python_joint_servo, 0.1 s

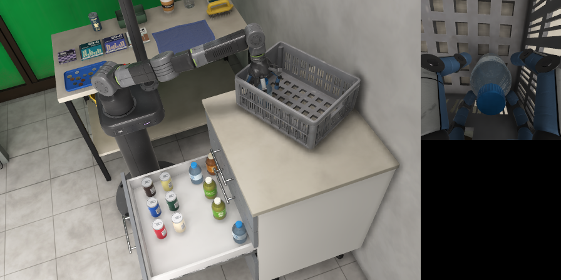R joints -46 66 77 34 105 -96 4, 334 607 520, 17 9 -98, -25 -96 -14, 82, tips 0 -49 146, 50 1 146, 0 49 146, -49 0 146. Camera 1464 132 1691, -63 12 -77, 30 95 -10
arm.servo_j([-0.809, 1.144, 1.350, 0.599, 1.836, -1.679, 0.073])
arm.gripper.move(0.082)
arm.move_thumb(0.000, -0.049, 0.146)
arm.move_index(0.050, 0.001, 0.146)
arm.move_middle(0.000, 0.049, 0.146)
arm.move_ring(-0.049, 0.000, 0.146)

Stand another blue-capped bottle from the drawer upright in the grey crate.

arm.servo_j([-0.819, 1.132, 1.347, 0.587, 1.831, -1.686, 0.069])
arm.gripper.move(0.083)
arm.move_thumb(0.000, -0.050, 0.146)
arm.move_index(0.049, 0.000, 0.147)
arm.move_middle(0.000, 0.050, 0.146)
